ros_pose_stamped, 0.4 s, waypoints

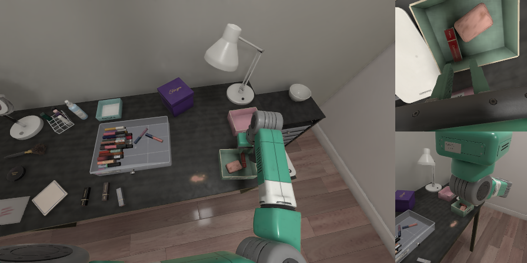R 454 270 849, -1 0 -100, -98 18 0, 28. Base. Camera 211 65 1456, 8 48 -87, 99 -16 0
pose: {position: {x: 0.4542, y: 0.2700, z: 0.8485}, orientation: {x: 0.639, y: -0.769, z: -0.001, w: 0.002}}
gripper: {position: 0.0278}
base: {forward: 0.0000, left: 0.0000, turn_left: 0.000}

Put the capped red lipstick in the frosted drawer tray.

pose: {position: {x: 0.4646, y: 0.2664, z: 0.8381}, orientation: {x: 0.649, y: -0.761, z: 0.000, w: 0.001}}
